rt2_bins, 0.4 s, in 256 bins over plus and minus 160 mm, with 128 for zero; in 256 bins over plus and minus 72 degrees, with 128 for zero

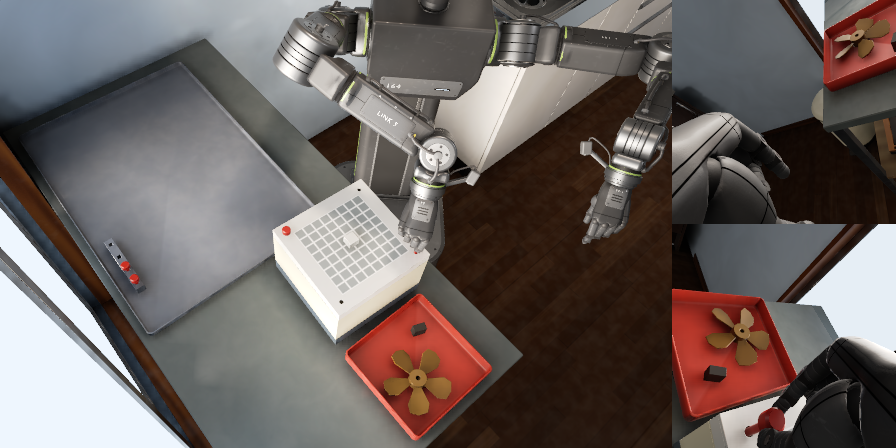R 558 -15 200, -4 2 -100, 98 -21 -4, 6, tips 13 26 104, 13 51 105, 6 38 52, -9 36 47, -18 35 42. L 503 329 206, 0 0 -100, -97 25 0, 24, tips 12 -14 104, 12 -65 105, 6 -37 62, -8 -34 55, -18 -33 50. Base. Camera 1107 -197 1138, -53 1 -85, -5 100 5

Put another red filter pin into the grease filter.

0 128 128 122 128 128 128 255 129 135 125 130 120 124 128 128 128 128 128 128 128 128 128 128 128 128 128 128 128 177 128 128 128 128 128 128 128 128 128 128 128 128 128 128 128 128 128 128
